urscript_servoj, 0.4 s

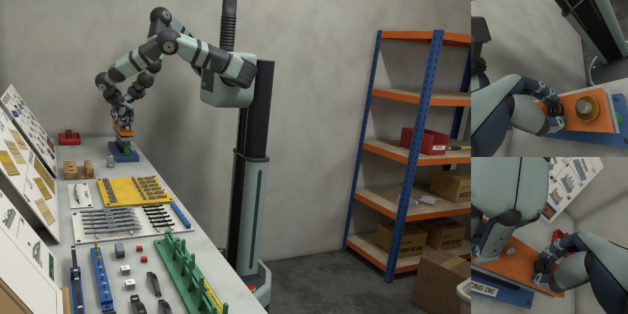R joints 135 -5 32 122 43 14 39, 472 -109 136, 1 -1 -100, 95 -30 1, 23, tips 13 20 105, 21 55 106, 5 55 105, -8 36 47. L joints 113 -2 27 70 -15 -67 -113, 470 -2 137, 0 -2 -100, 80 59 -1, 23, tips 12 -21 104, 21 -55 106, 5 -58 106, -8 -36 47. Torso joints 800. Base. Camera 734 1629 470, -41 -87 -26, -91 40 8
servoj([2.3519, -0.0941, 0.5615, 2.1227, 0.7506, 0.2493, 0.6772]) # right
rq_move(183) # right
set_thumb([0.013, 0.020, 0.105]) # right
set_index([0.021, 0.055, 0.106]) # right
set_middle([0.005, 0.055, 0.105]) # right
set_ring([-0.008, 0.036, 0.047]) # right
servoj([1.9758, -0.0298, 0.4764, 1.2286, -0.2659, -1.1705, -1.9735]) # left
rq_move(183) # left
set_thumb([0.012, -0.021, 0.104]) # left
set_index([0.021, -0.055, 0.106]) # left
set_middle([0.005, -0.058, 0.106]) # left
set_ring([-0.008, -0.036, 0.047]) # left
set_torso([0.800])
set_base([0.000, 0.000, 0.0000])

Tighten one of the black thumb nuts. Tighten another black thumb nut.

servoj([2.3916, 0.0982, 0.3732, 2.1867, 0.2698, 0.4053, -0.1102]) # right
rq_move(164) # right
set_thumb([0.013, 0.016, 0.105]) # right
set_index([0.020, 0.059, 0.106]) # right
set_middle([0.005, 0.060, 0.105]) # right
set_ring([-0.008, 0.035, 0.048]) # right
servoj([2.0568, 0.1330, 0.5496, 1.5138, -0.1401, -0.7491, -1.6716]) # left
rq_move(165) # left
set_thumb([0.012, -0.017, 0.104]) # left
set_index([0.021, -0.059, 0.105]) # left
set_middle([0.006, -0.062, 0.106]) # left
set_ring([-0.008, -0.035, 0.048]) # left
